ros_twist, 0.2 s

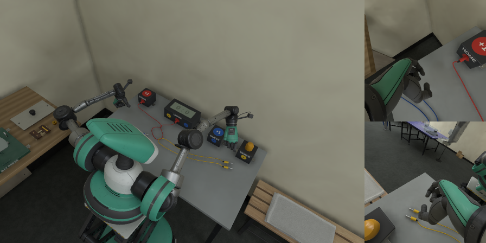R 585 -350 195, 5 -29 -96, -93 -36 6, 12, tips 17 28 106, 18 66 108, 6 44 74, -10 40 66, -21 39 60. L 502 415 126, 20 -35 -91, -6 -94 35, 12, tips 18 -28 107, 17 -67 108, 7 -43 74, -10 -40 66, -21 -39 60. Base. Camera -224 -430 1230, 58 32 -75, 55 -83 7

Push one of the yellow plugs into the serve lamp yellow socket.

right_twist: {linear: {x: 0.008, y: 0.041, z: -0.013}, angular: {x: 0.05, y: -0.03, z: 0.02}}
right_gripper: {position: 0.012}
right_thumb: {thumb_x: 0.000, thumb_y: 0.000, thumb_z: 0.000}
right_index: {index_x: 0.000, index_y: 0.000, index_z: 0.000}
right_middle: {middle_x: 0.000, middle_y: 0.000, middle_z: 0.000}
right_ring: {ring_x: 0.000, ring_y: 0.000, ring_z: 0.000}
right_little: {little_x: 0.000, little_y: 0.000, little_z: 0.000}
left_twist: {linear: {x: 0.000, y: 0.000, z: 0.000}, angular: {x: 0.00, y: 0.00, z: 0.00}}
left_gripper: {position: 0.012}
left_thumb: {thumb_x: 0.000, thumb_y: 0.000, thumb_z: 0.000}
left_index: {index_x: 0.000, index_y: 0.000, index_z: 0.000}
left_middle: {middle_x: 0.000, middle_y: 0.000, middle_z: 0.000}
left_ring: {ring_x: 0.000, ring_y: 0.000, ring_z: 0.000}
left_little: {little_x: 0.000, little_y: 0.000, little_z: 0.000}
cmd_vel: {linear: {x: 0.000, y: 0.000}, angular: {z: 0.00}}
